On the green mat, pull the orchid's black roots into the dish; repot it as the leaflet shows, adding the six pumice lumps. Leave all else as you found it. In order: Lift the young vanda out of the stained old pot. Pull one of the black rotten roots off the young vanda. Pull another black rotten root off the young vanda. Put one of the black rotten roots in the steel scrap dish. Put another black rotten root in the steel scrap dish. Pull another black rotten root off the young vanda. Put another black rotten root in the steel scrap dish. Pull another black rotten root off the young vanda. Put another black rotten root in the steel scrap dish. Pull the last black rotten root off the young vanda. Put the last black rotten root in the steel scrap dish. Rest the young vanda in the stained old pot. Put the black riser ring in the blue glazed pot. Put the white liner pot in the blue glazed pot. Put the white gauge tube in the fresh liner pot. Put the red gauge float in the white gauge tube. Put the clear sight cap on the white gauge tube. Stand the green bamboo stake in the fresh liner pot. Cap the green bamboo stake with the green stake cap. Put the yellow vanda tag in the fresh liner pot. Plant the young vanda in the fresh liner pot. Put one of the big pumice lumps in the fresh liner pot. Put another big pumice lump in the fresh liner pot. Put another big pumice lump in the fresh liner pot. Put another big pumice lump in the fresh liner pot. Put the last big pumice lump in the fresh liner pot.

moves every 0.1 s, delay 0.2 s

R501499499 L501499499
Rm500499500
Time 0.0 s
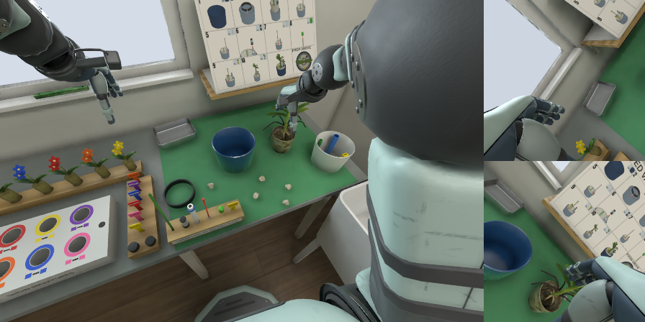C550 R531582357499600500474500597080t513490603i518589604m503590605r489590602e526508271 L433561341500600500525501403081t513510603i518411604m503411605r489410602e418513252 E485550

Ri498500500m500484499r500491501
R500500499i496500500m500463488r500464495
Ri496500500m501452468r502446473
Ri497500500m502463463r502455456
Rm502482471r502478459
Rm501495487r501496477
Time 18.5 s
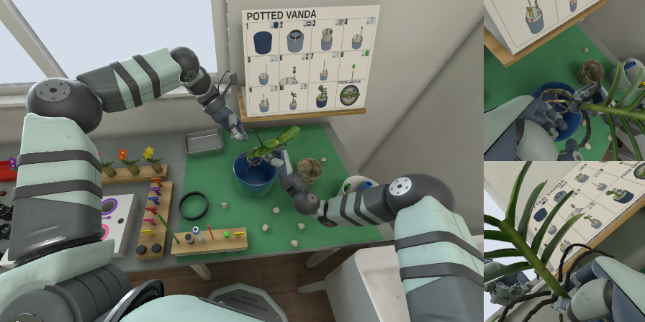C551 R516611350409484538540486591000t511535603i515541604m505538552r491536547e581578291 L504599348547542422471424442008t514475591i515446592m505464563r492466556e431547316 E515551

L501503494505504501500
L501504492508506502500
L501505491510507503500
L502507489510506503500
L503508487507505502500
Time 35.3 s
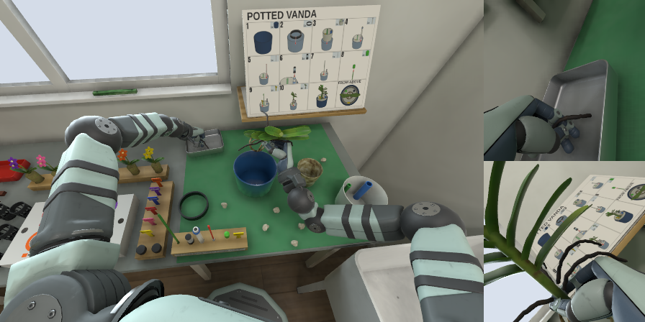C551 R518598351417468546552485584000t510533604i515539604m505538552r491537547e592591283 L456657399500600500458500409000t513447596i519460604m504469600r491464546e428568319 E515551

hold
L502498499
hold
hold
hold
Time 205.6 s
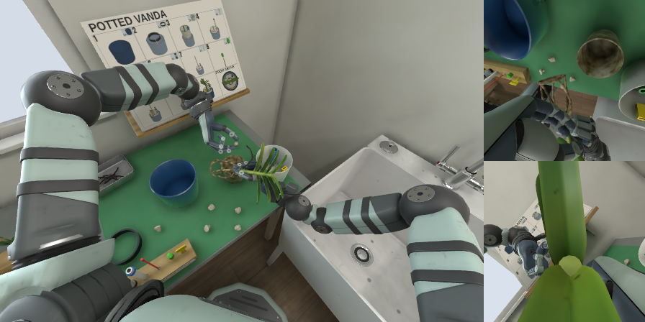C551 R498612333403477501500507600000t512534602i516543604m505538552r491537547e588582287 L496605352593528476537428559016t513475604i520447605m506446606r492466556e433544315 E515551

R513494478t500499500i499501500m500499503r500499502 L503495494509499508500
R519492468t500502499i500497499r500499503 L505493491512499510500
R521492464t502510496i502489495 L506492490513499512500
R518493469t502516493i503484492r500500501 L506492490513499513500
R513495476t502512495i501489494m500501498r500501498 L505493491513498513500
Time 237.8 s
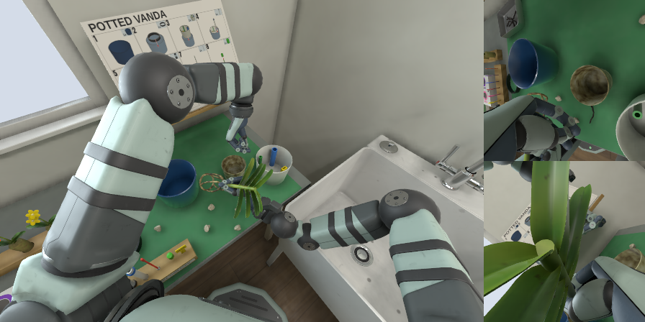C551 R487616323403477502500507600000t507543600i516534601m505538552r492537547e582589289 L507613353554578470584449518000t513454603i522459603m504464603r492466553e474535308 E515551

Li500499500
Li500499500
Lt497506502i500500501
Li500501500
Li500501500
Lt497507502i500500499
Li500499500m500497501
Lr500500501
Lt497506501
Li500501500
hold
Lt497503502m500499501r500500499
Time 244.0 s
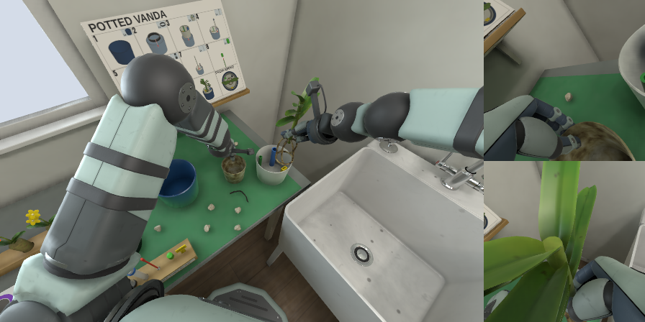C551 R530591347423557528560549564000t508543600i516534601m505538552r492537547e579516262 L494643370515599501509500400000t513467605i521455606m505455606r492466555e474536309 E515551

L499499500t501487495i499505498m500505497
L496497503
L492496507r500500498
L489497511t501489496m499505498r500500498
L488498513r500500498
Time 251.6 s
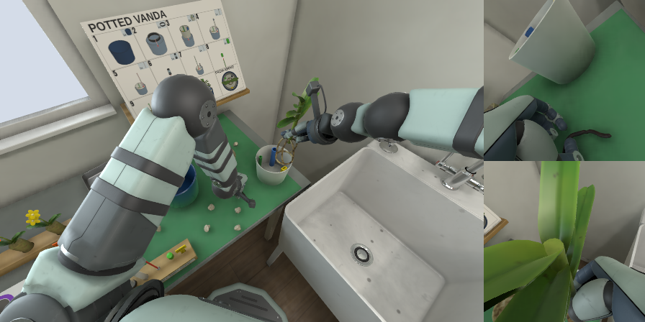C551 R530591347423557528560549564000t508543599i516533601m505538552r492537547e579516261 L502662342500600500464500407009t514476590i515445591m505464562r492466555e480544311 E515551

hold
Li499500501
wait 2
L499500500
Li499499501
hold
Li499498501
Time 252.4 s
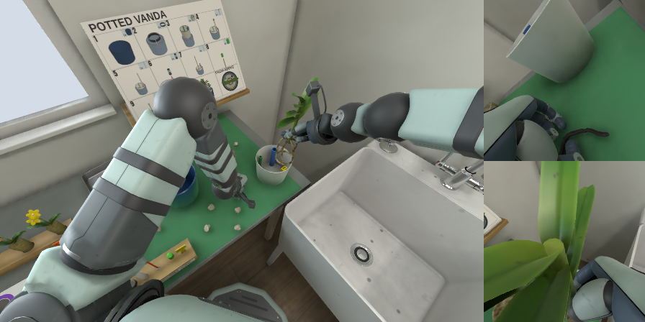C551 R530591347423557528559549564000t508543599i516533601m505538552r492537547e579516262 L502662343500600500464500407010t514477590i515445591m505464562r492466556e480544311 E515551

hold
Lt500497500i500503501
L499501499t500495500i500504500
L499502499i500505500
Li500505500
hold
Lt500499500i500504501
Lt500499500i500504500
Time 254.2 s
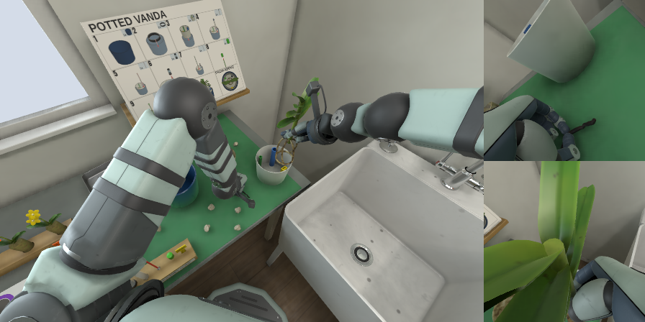C551 R530591347423557528560549564000t508543599i516533601m505538552r492537547e579516262 L502662343500600501464501407000t515468590i516455591m505463561r492466554e480544311 E515551

Lm500500497r500500498
L500499497r500500498
L500495497m500500497r500500498
L500490498i500504498r500500498
L500485499
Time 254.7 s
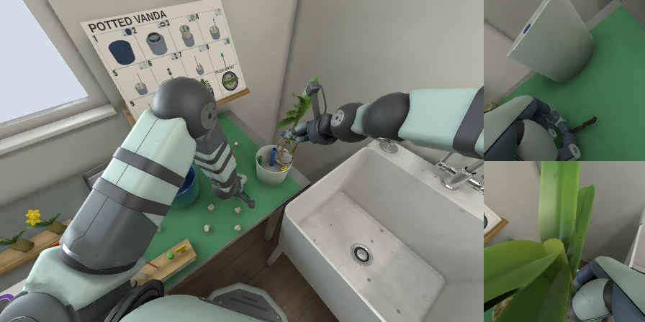C551 R530591347423557528560549564000t508543599i516533601m505538552r492537547e579516262 L502661342500600500464500407000t515468590i516455591m505463557r492466551e480544310 E515551

L500480499500499500500m500500498r500500498
L500473499
L500470499
L500471498t500496498m500499498r500499498
L499479498
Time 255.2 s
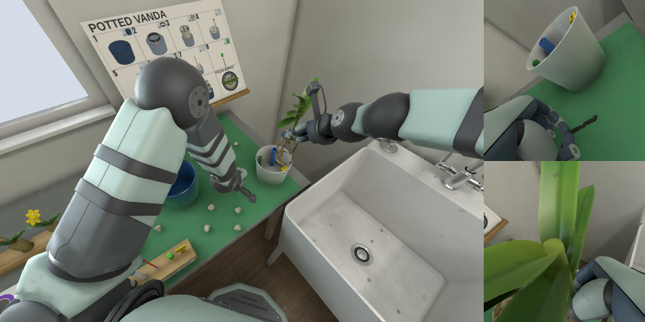C551 R530591347423557528559549564000t508543599i516533601m505538552r492537547e579516262 L502649343500600500465500406000t515468590i516455591m506463554r492466549e478533305 E515551

L499490499
hold
Lr500499499
hold
L495493495
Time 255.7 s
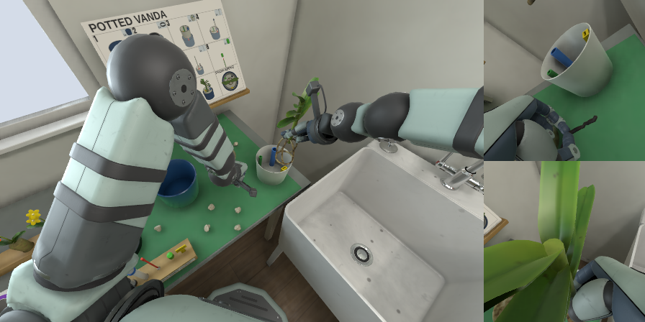C551 R530591347423557528560549564000t508543599i516533601m505538552r492537547e579516262 L502644342500600500465500406000t515468590i516455591m506462553r492465547e476528302 E515551

L485483489500498500500
L475475483500497500500
L467470480500496500500
L461470482500496500500
L456475485500496500500
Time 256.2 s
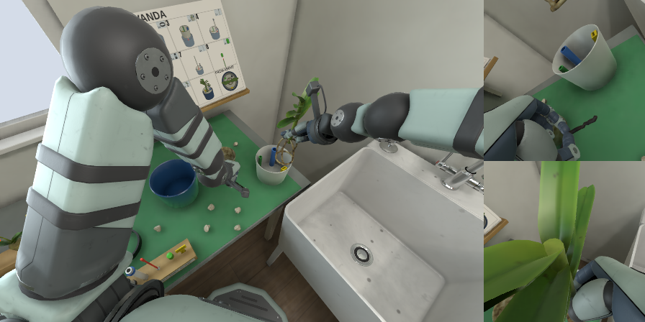C551 R530591347423557528559549564000t508543599i516533601m505538552r492537547e579516262 L492634337500600500468500405000t515468590i516455591m506462553r492464546e469518296 E515551

L453481490500495499500
L451486495499495499500
L449491499499496500500
L449496502500496500500
L449499504500496500500
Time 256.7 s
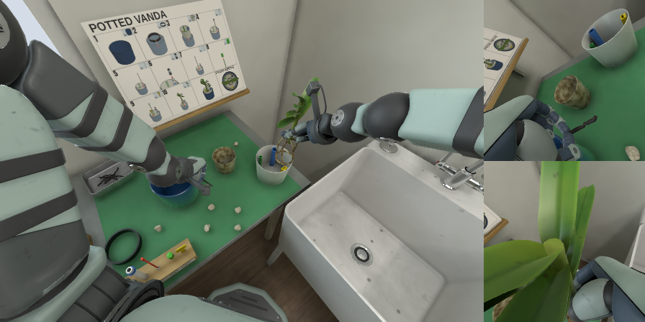C551 R530591348423557528559549564000t508543599i516533601m505538552r492537547e579516262 L465624333500600500477500403000t515468590i516455591m506462553r492464546e442510287 E515551

L449499506500496500500
L449500505500496500500e465507486
L449500505500496500500e485503492
L449499507501496500500e500501500
L448499508501495501500e505502508
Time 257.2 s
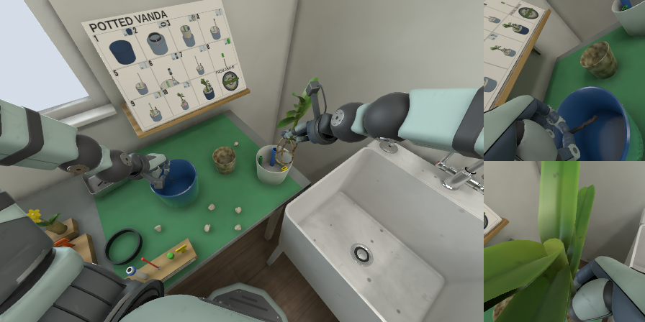C551 R530591348423557528560549564000t508543599i516533601m505538552r492537547e580516262 L436624336500600500485500401000t515468590i516455591m506462553r492464546e421513281 E515551

L448502509500495501500e505506517
L449506510500496500500e503513524
Ri501495497 L450510513500496500500e495519524
L452513516e482523518
L454516518501497500500
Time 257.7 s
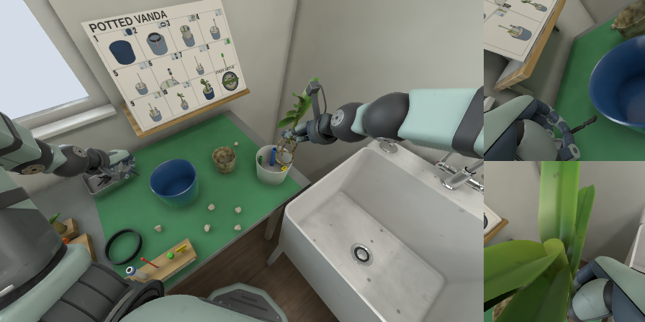C551 R530591348423557528560549564000t508543599i516533601m505538552r492537547e579516262 L408627343500600500493500400000t515468590i516455591m506462553r492464546e421518289 E515551

L457519520
L459521522500498501500
L460522523500498501500e474537508
L465524520e474539505
L473526515
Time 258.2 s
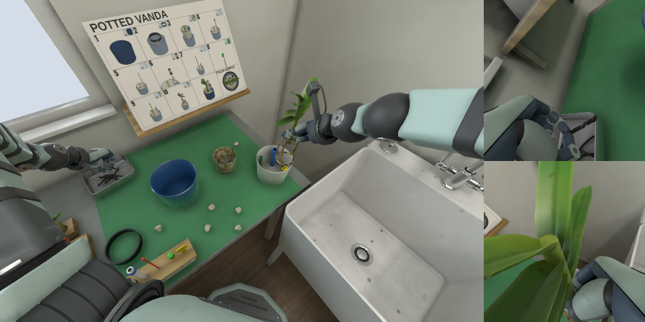C551 R530591347423557528560549564000t508543599i516534601m505538552r492537547e580516262 L384638355500600500497499400000t515468590i516455591m506462553r492464546e406536295 E515551

L483527509501499501500
L493526504
L499524501
L501523499
L501517498
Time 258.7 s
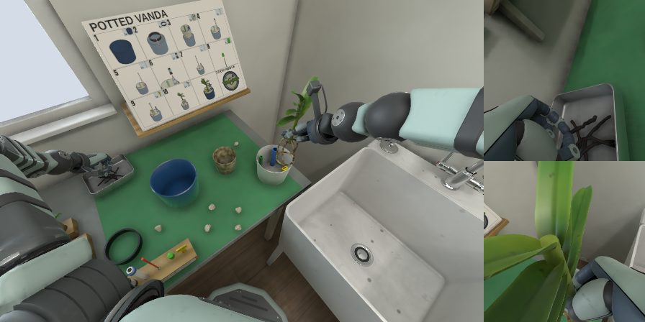C551 R531591347423557528560549564000t508543599i516534601m505538552r492537547e580516262 L375653360499600500498500400000t515468590i516455591m506462553r492464546e399552298 E515551

L500507499
L501500499
hold
hold
hold
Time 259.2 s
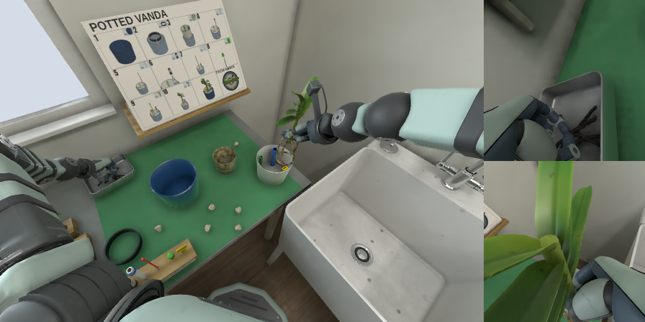C551 R530591347423557528560549564000t508543599i516534601m505538552r492537547e580516262 L375658360499600500498500400000t515468590i516455591m506462553r492464546e398556298 E515551

hold
L502498499
hold
hold
L501499498
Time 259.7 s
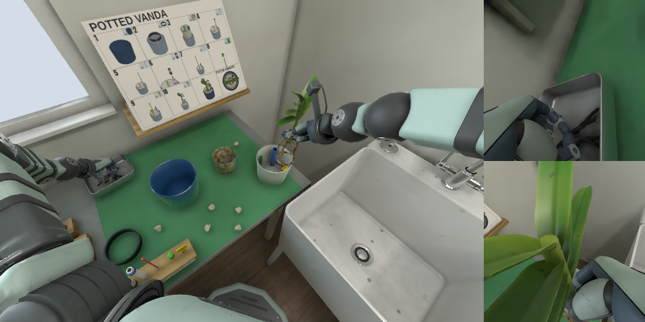C551 R530591347423557528560549564000t508543599i516534601m505538552r492537547e580516262 L375658360499600500498500400000t515468590i516455591m506462553r492464546e398556298 E515551

hold
Lt500497499
L501498499t500499500i500501500
L501497499t500501500i500499500
hold
L501496498t500501500i500499500
L501484498t500502500i500497500m500500501r500501501
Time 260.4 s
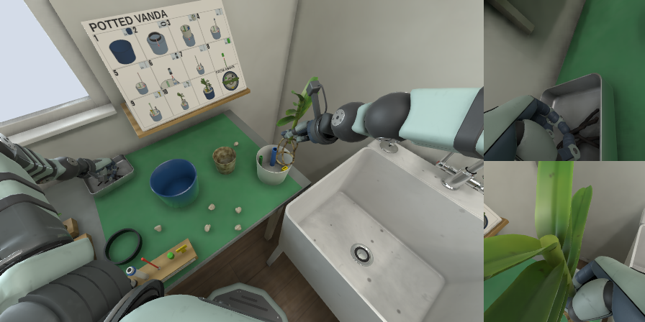C551 R530591347423557528560549564000t508543599i516534601m505538552r492537547e580516262 L375657360499600500498500400000t515468590i516454591m506462553r492464546e399556298 E515551

L502470497500500499500t500506500i499493500m500501505r500501504
L513463492500502498500t500509501i499491500m500500505r500503505
L525464487499504498500t500507500m500500505r500502505
L535470483499505498500m500500505r500501505
L542476480499506497500
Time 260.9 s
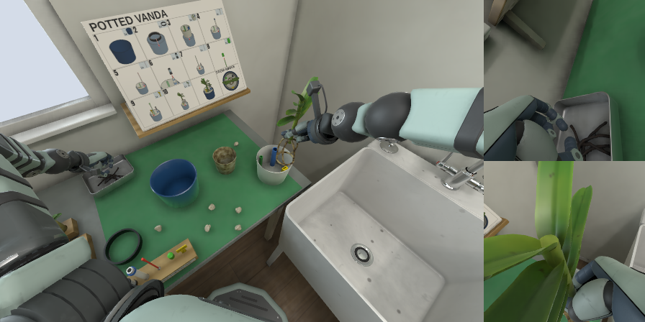C551 R531591347423557528560549564000t508543599i516534601m505538552r492537547e580516262 L381643357501600500495500400009t515476591i515446591m506463558r492467551e403542296 E515551

L545479480499507496500m500501503r500499503
L545479480499508495500
L544478481499508495500
L545477484499508496500e517476489
L546475488499509496500
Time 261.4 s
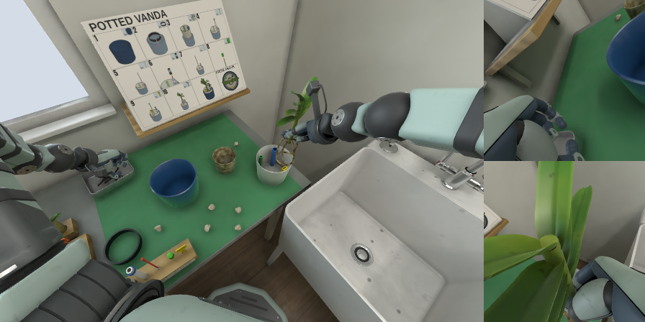C551 R530591348423557528560549564000t508543599i516534601m505538552r492537547e580516262 L405631347508600497482499402010t515477590i515445591m506464562r492466555e413526291 E515551

L545473492498509495500e525480495
L544472498498510494500e530483500
L543471503498511494500e526486498
L542470507498511494500
L538469510499510494500
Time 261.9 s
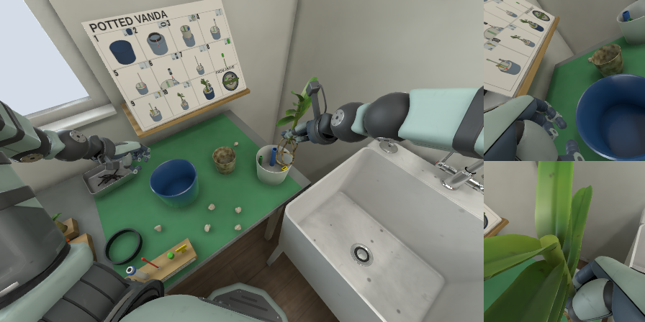C551 R530591348423557528560549564000t508543599i516534601m505538552r492537547e579516262 L430617344517598492464498407010t515477590i515445591m506464562r492466555e426515288 E515551

L532473510499509495500
L525479509499507497500
L514488505500504498500
hold
L501499498
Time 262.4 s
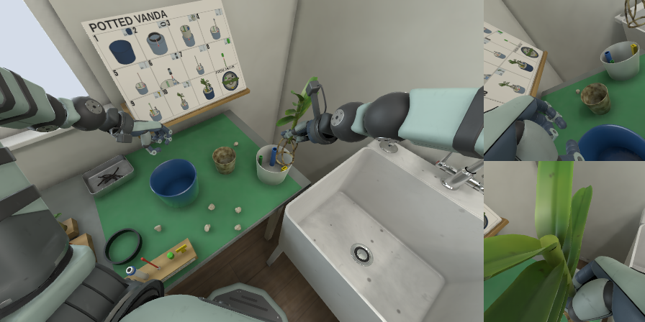C551 R530591348423557528560549564000t508543599i516534601m505538552r492537547e579516262 L445605349522597487451500413010t515477590i515445591m506464562r492466555e431512285 E515551

L500499498
hold
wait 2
L500500499
hold
hold
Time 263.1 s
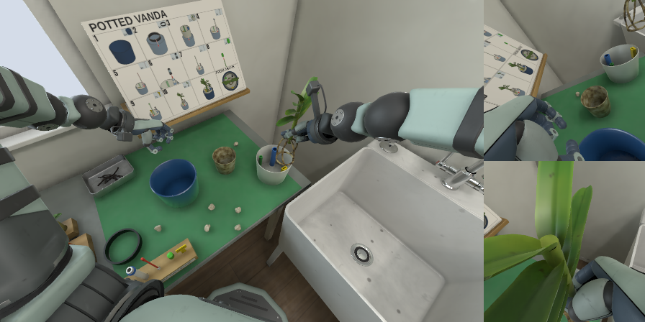C551 R530591348423557528560549564000t508543599i516534601m505538552r492537547e579516262 L446605349523597487451500413010t515477590i515445591m506464562r492466555e431512285 E515551

hold
B500500504
B501500516
B501500533
B501500549
B502500559
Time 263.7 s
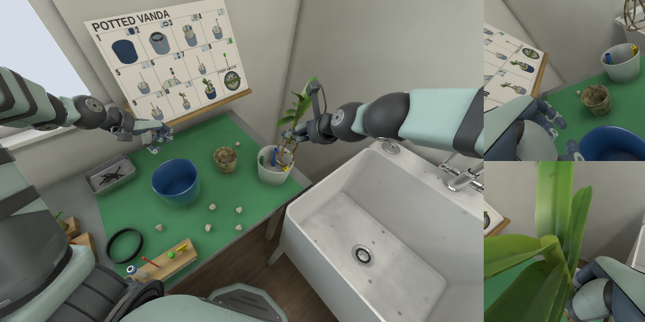C551 R530591348423557528559549564000t508543599i516534601m505538552r492537547e578516263 L445605349523597487451500413010t515477590i515445591m506464562r492466555e429512285 E515551

B503500564
B502500563
B502500557
B501500547
B501500532
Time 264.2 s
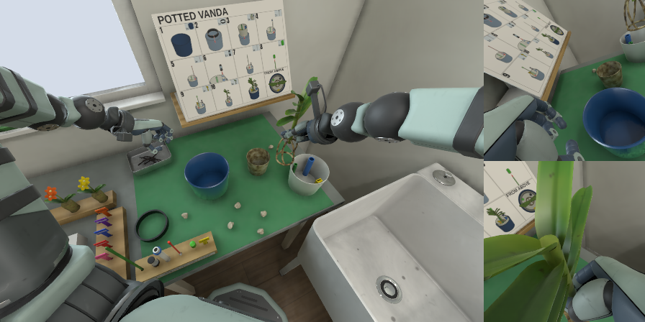C551 R530591347423558528560549564000t508543599i516534601m505538552r492537547e579516263 L445605349523596487451500413010t515477590i515445591m506464562r492466555e430512284 E515551

B500500515
hold
hold
hold
hold
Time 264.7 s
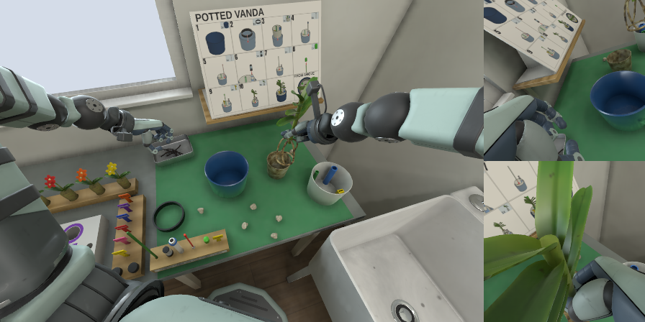C551 R530591347423557528560549564000t508543599i516534601m505538552r492537547e580516262 L446605349523596487451500413010t515477590i515445591m506464562r492466555e431512285 E515551

hold
R501504504500505500500
R502510509500511500500
R502514514501515499500 L501499499
R503516517501517499500t506512495i501495498
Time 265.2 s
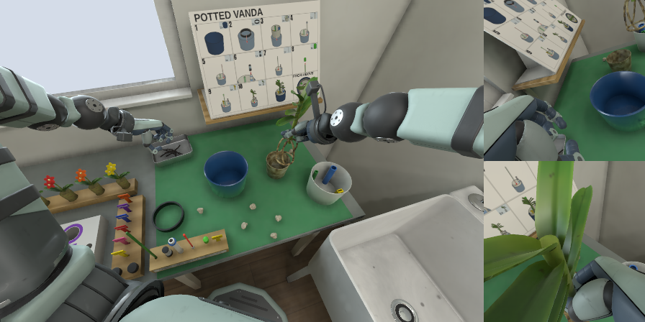C551 R530593349425558532563549560000t508543599i516534601m505538552r492537547e577517264 L445605349523597487451500413010t515477590i515445591m506464562r492466555e431512286 E515551

R502517517500518499500
R502516516500518499500
R502516516501517499500
R502517516501518499500i501493496
R502517517501518499500
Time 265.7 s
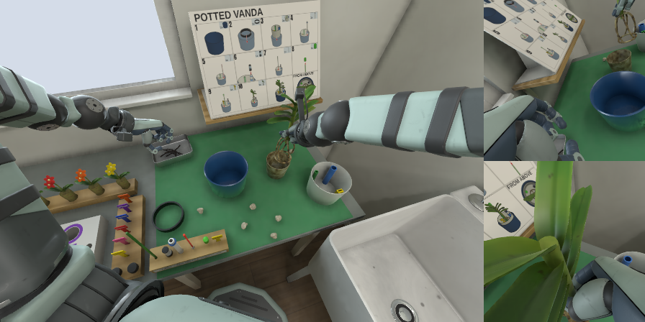C551 R532602359439559554579548537000t507544600i516535602m505538552r492537547e564522274 L445605349523597487451500413010t515477590i515445591m506464562r492466555e431512285 E515551

R502516516501517499500
R502516513500514500500
R501516508500510500500
R501509503501505499500
R501502500
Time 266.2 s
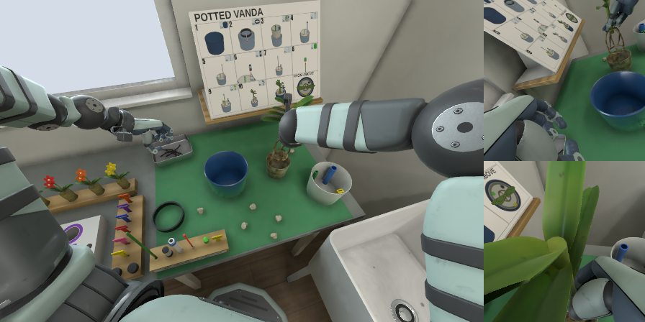C551 R533612369458559569587547512000t508544600i516534601m505538552r492537547e552532283 L446605349523596487451500413010t515477590i515445591m506464562r492466555e431512285 E515551

hold
hold
R500509498498503500500
R500521498496504500500
R500528499497503500500
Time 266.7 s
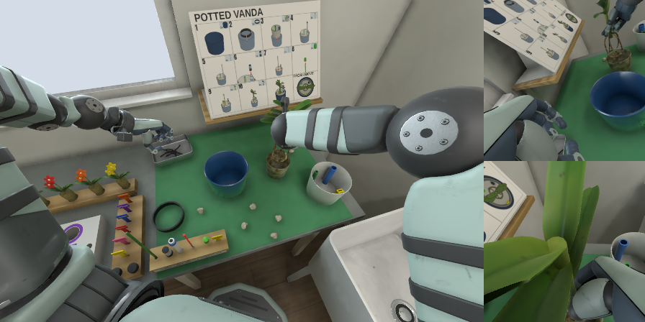C551 R533614370461559571588546510000t508544600i516534601m505538552r492537547e550534285 L446605349523597487451500413010t515477590i515445591m506464562r492466555e431512285 E515551

R500531499e500524513
R501531498e505526513
R502528498500500500500
R501522498
R500514499e503516506
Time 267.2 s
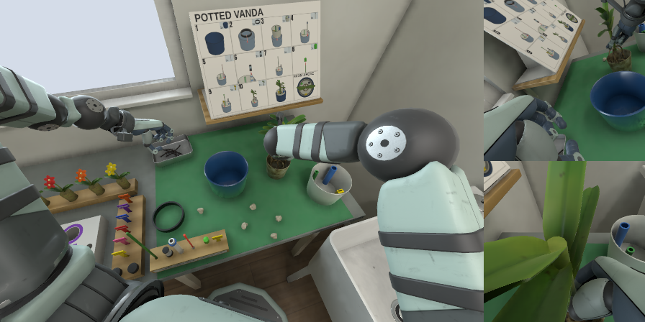C551 R533631369464562570588547504000t508544600i516534601m505538552r492537547e550546291 L446605349523596487451500413010t515477590i515445591m506464562r492466555e431512285 E515551

R500507498e505511504
R501502498e501504501
hold
hold
hold
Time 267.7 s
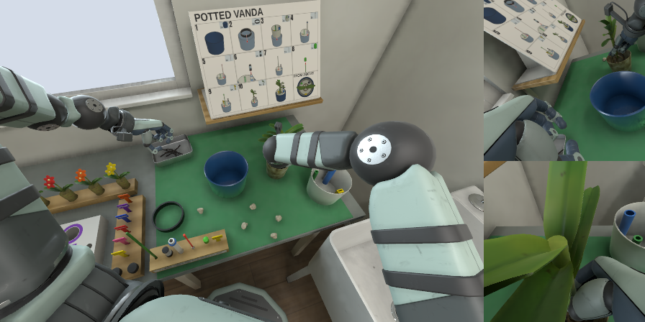C551 R533636369464562570588546504000t508544600i516534601m505538552r492537547e551549292 L446605349523597487451500413010t515477590i515445591m506464562r492466555e431512285 E515551

Lt500502504i499496505m499500504
Lt500511511i500486512m499495519
Rt505511494i500495497 Lt500524514i502474513m499479536
Lt499528510i505472508m500454538
Lt499523503m498452525
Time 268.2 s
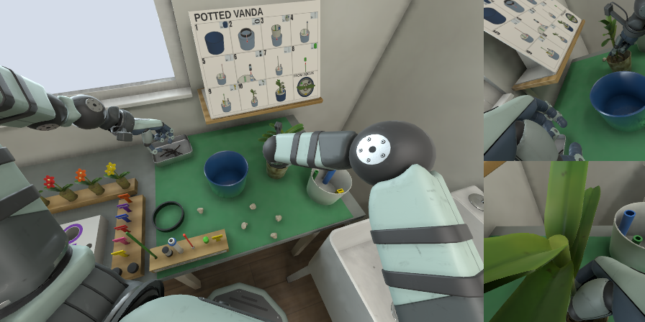C551 R533636369464562570588546504000t508544600i516534601m505538552r492537547e551549292 L446605349523597487451500413028t515487600i514431603m505460580r492466555e431512285 E515551

Ri500495498 Lt498513499i504491499m502467508
Lm501484500
Ri501495498
Rt504511494i502493496 Lm501496500
Rt504508496i502494497 L500500498500501500500t500499500i500502500m500503500
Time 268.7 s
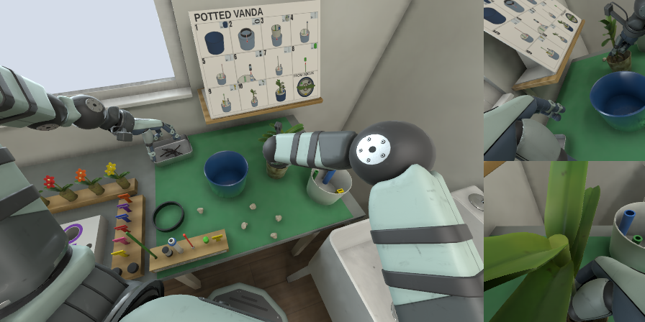C551 R533636369464562570588547504000t508544599i515535602m505538552r492537547e551549292 L446605349523596487451500413081t513510603i520411604m505412605r492466555e431512285 E515551

Rt501503499i501499500 L499504494501506502500t500495501i500505501m500508500
R501498498t501500500i500501501m500500501 L497510490502511503500t500492501i500508501m500511500
R503491493t501500500i500501500 L496513488502515504500t500490501i500510501m500511500
R507484487t501500500i500501500 L495515487502517505500t500489500i500511500m500511500
R511482481t501499500i500502500 L495515486502517505500t500489500i500511500m500511500
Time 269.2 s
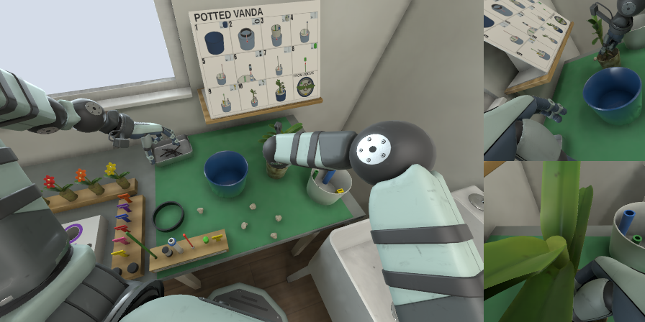C551 R533635368464562570588547504000t506542600i516536603m505538552r492537547e552547291 L444609346517598486438499421070t513503605i520419605m505421605r492466555e430513287 E515551

R514483475t502497500i500505500 L496515485502517505500t500489500i500511500m500512500
R515482471t504488502i499515501m500500502r500499503 L496515485502518505500t500489500i500511500m500512500
R514481472t506478504i498524502m500499506r500499504 L495515486502518505500t500489500i500511500m500512500
R511480480t506478504i497526503m500497507r500499504 L494516486503517505500t500490500i500511500m500505500
R506481488t504485503i497516502m500499507r500499505 L495516486502517504500t500491500i500505500m500505500
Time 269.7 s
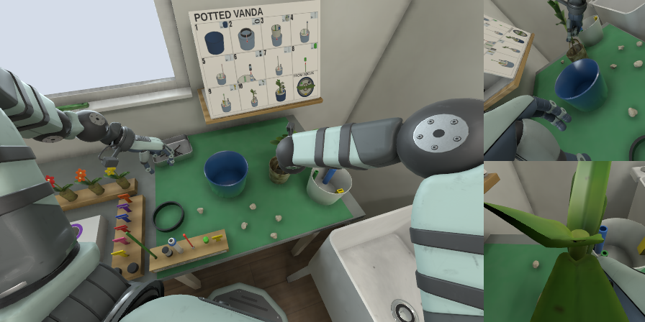C551 R540625355464562570588547504000t509534601i515546603m505538554r492536549e560535285 L440618339503599486416495446037t513487605i520436606m505439605r492466555e431517293 E515551

R502489494i498506502m500500505r500499504 L495515486502517504500t500497500i500504500m500502500
R501497498t500499501i499499501r500499504 L495515486502517505500t500501500m500501500
Ri500497501 L495516486502518505500t500496499i500504499m500503499
L495516486502518505500t500498500i500501500m500501500
Ri500498500 L495515485502517505500t500495499i500502499m500502499
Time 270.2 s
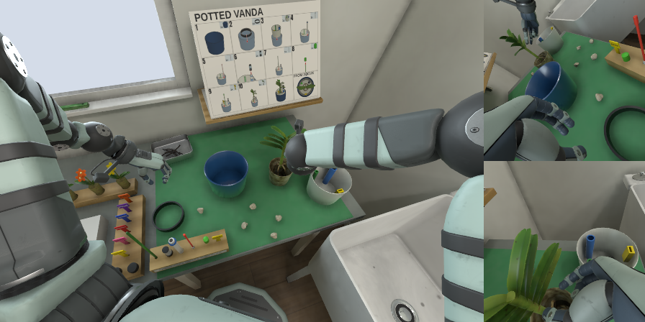C551 R541620353464562570588547504017t512519604i512561605m505537562r492534555e562531282 L437627332490599491404488476024t513480605i520443605m505443605r492466555e434521299 E515551

L495515485503517505500t499500500i500499500m500499500
L495516485503517505500t500501500
L495517485502517505500
L494518486502517505500t500501500
L493521488502516505500
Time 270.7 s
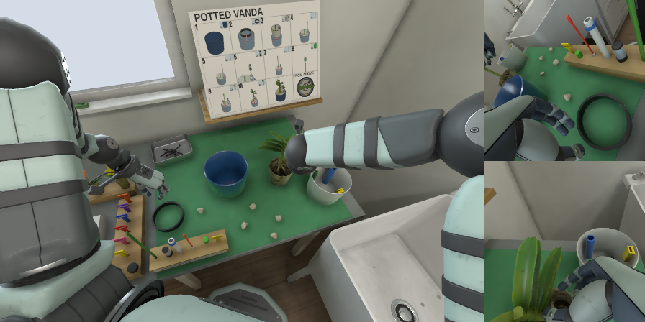C551 R541620353464562570588547504015t512520604i513559605m505537562r492534555e562531282 L433637324479598501403479508022t513478604i520444605m505444605r492466555e441526305 E515551

L492526492501510503500
L493526496501505501500
R500499499 L496516499
hold
hold
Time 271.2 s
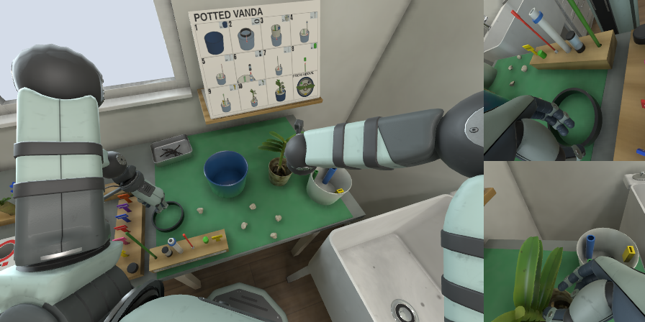C551 R541620353464562570588546504015t512520604i513559605m505537562r492534555e562531282 L429649321476597507406475524022t513478604i520444605m505443605r492466555e441535312 E515551

hold
hold
L500499499
hold
hold
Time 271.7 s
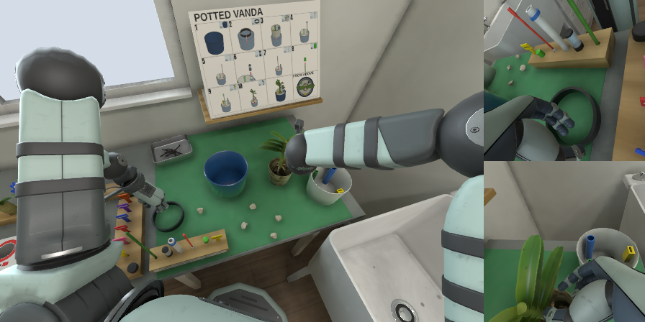C551 R541620353464562570588547504015t512520604i513559605m505537562r492534555e562531282 L429649321475597507406475524022t513478604i520444605m505443605r492466555e441535312 E515551

hold
hold
hold
hold
hold
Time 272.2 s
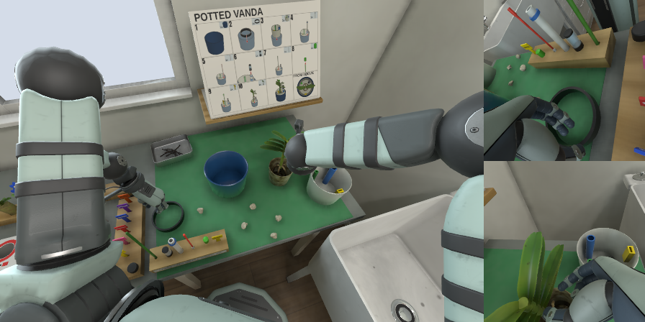C551 R541620353464562570588547504015t512520604i513559605m505537562r492534555e562531282 L429649321475597507406475524022t513478604i520444605m505443605r492466555e441535312 E515551

hold
hold
hold
hold
L499509498500500501500
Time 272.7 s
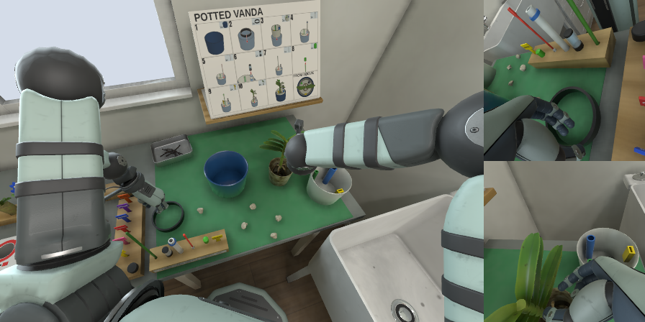C551 R541620353464562570588547504015t512520604i513559605m505537562r492534555e562531282 L429649321475597507406475524022t513478604i520444605m505443605r492466555e441535312 E515551

L497518498
L496519499
L497515500500500500500
L498508499
hold
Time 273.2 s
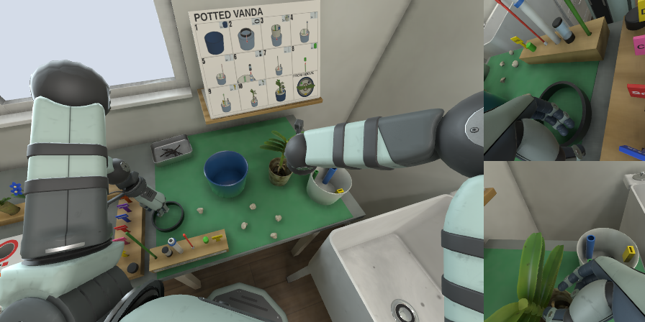C551 R541620353464562570588547504015t512520604i513559605m505537562r492534555e562531282 L428657321475597506407474524022t513478604i520444605m505443605r492466555e439541315 E515551

L501499499
hold
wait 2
Lt500497500i500502500m500502500
Lt500495500i500504500m500504500
hold
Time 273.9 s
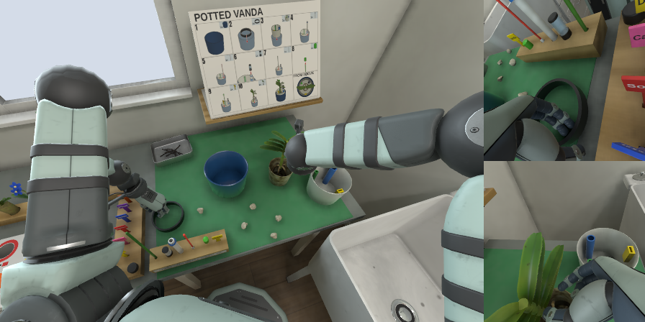C551 R541620353464562570588547504015t512520604i513559605m505537562r492534555e562531282 L427657321475597506407474524022t513478604i520444605m505444605r492466555e439542315 E515551

Lt500496500i500504500m500504500
Lt500496500i500504500m500504500
Li500504500m500504500
Lt500496500i500504500m500504500
Lt500496500i500504500m500504500
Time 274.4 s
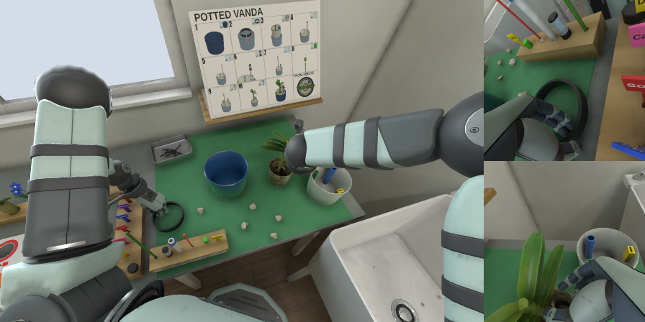C551 R541620353464562570588547504015t512520604i513559605m505537562r492534555e562531282 L427657321475597506407474524009t513472604i520450605m505450605r492466555e439542315 E515551

Lt500496500i500504500m500504500
Lt500496500i500505500m500504500
Lt500501500i500505500m500499500
Lt500496498i500501499m500501499
Lt501490496i499503498m500503498r500500498
